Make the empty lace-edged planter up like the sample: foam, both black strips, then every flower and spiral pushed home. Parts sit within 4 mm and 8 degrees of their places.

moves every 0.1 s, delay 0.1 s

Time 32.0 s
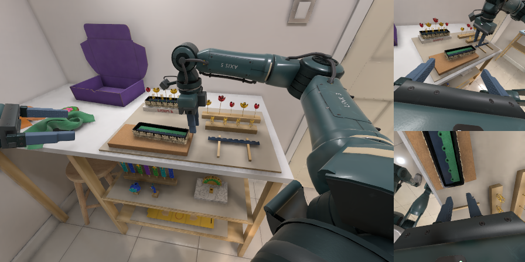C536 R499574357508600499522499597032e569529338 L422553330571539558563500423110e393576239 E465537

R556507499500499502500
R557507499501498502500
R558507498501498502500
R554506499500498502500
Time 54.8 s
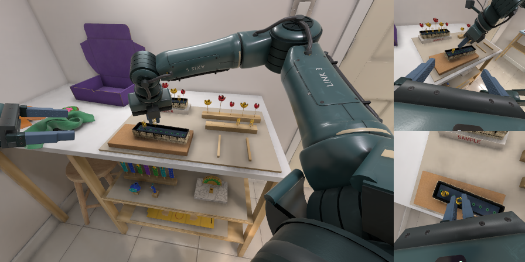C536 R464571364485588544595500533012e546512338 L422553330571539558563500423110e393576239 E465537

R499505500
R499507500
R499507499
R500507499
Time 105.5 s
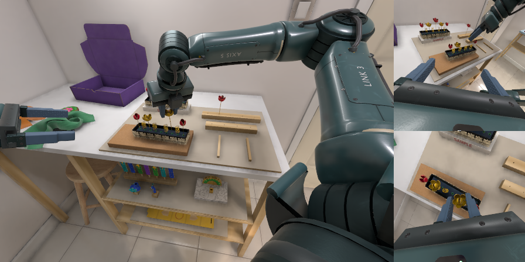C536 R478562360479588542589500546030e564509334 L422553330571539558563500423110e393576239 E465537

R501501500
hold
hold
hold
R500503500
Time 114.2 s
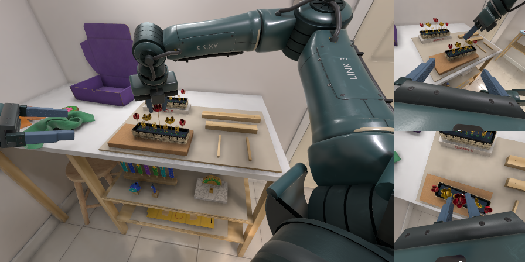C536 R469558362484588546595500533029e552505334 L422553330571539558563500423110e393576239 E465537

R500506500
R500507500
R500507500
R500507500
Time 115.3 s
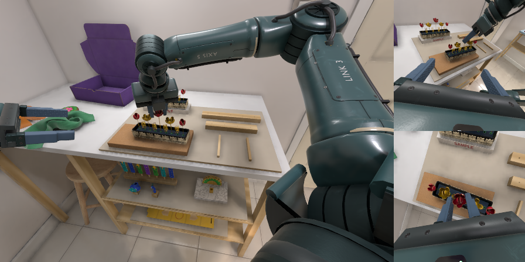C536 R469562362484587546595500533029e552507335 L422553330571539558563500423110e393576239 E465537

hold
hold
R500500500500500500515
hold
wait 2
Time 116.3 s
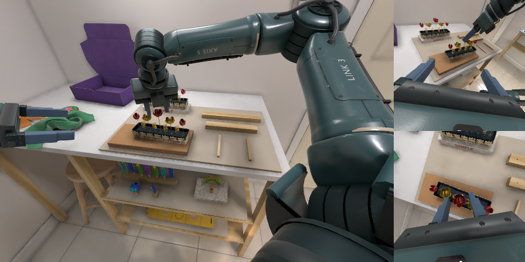C536 R469560362484588546595500533044e552506335 L422553330571539558563500423110e393576239 E465537

R523476495
R538485490
R548492487
R551495486
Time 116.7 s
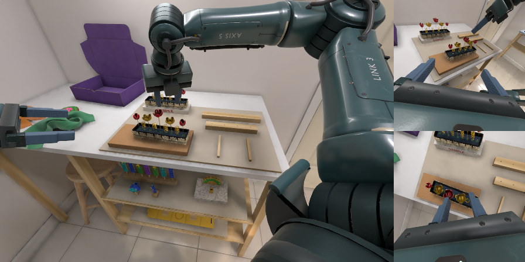C536 R481551358484587546594500533044e562504332 L422553330571539558563500423110e393576239 E465537

R552497486
R553497487e548522483
R550497487500501499500
R545498488
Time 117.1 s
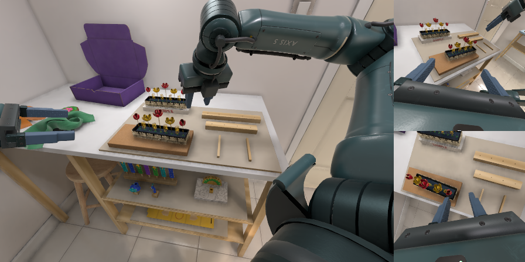C536 R503549352484587546594501533044e584512326 L422553330571539558563500423110e393576239 E465537

R536499491
R525499494
R514499496
hold
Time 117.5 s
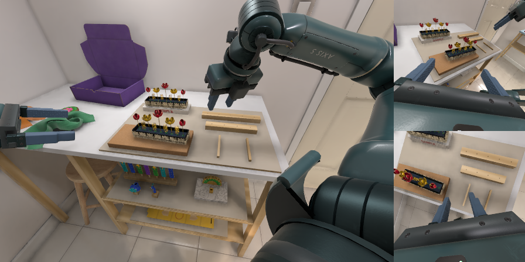C536 R517549349484587546595500532044e596523320 L422553330571539558563500423110e393576239 E465537

hold
hold
hold
hold
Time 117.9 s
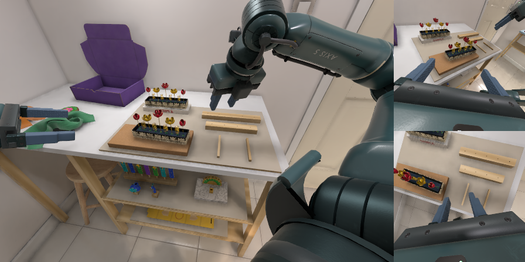C536 R518549348484588546595500532044e597524319 L422553330571539558563500423110e393576239 E465537

hold
hold
hold
hold
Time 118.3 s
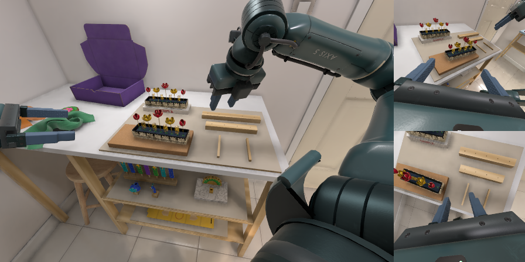C536 R518549348485588546595500532044e597524319 L422553330571539558563500423110e393576239 E465537

hold
hold
hold
hold
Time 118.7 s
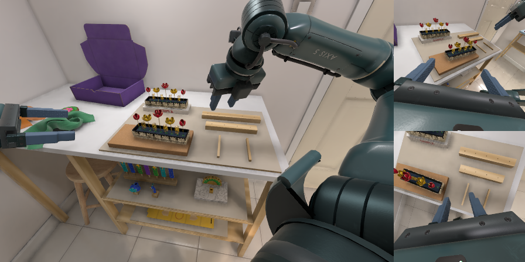C536 R518549348485588546595500532044e597524319 L422553330571539558563500423110e393576239 E465537

done
